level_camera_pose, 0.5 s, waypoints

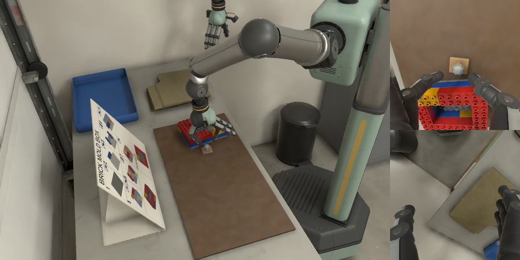R 70 705 1486, 0 100 0, -52 0 -85, 126, tips 0 -75 145, 23 74 147, 0 74 147, -23 74 147. L -3 870 1000, 11 99 1, -97 11 -21, 38, tips 0 30 145, 23 -102 130, 0 -25 147, -23 -101 130. Base. Camera 938, -4 64 77, 100 6 0
R517676622500600500448500415126t500500500i500500500m500500500r500500500 L499718500511599501403511479038t500500500i500500500m500500500r500500500 B500500500

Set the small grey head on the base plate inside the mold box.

L498724501511599502403511478027t500493500i500499500m500505500r500498498
